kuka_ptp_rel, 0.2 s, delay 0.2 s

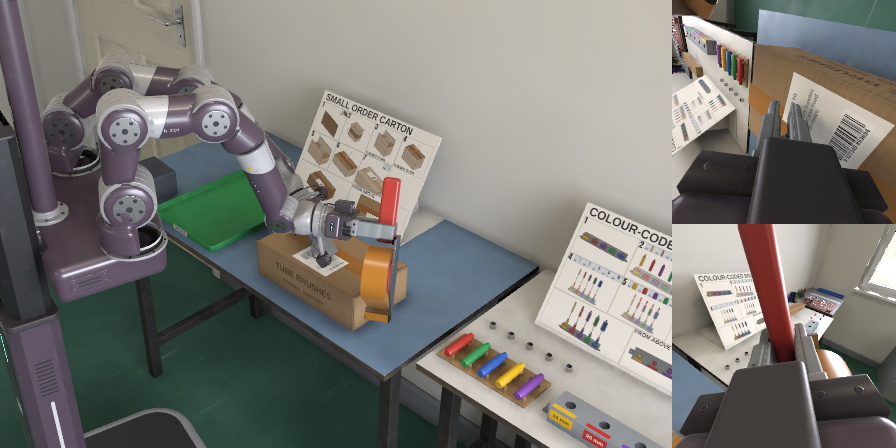R joints 17 4 76 80 31 -72 -33, 504 -440 1080, 69 -72 -1, -67 -64 38, 26. L joints -31 51 36 59 -85 -32 -41, 500 -210 895, 17 -72 -67, -16 65 -74, 12. Torso joints 749. Base. Camera -345 -1601 2014, 45 71 -54, 85 -53 0

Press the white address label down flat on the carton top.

R: PTP_REL {A1 0.08, A2 0.28, A3 -0.08, A4 -0.26, A5 -0.06, A6 0.13, A7 -0.02}
R: GRIP(0.0)
L: PTP_REL {A1 -0.08, A2 1.76, A3 -0.43, A4 -1.26, A5 0.09, A6 0.05, A7 -0.03}
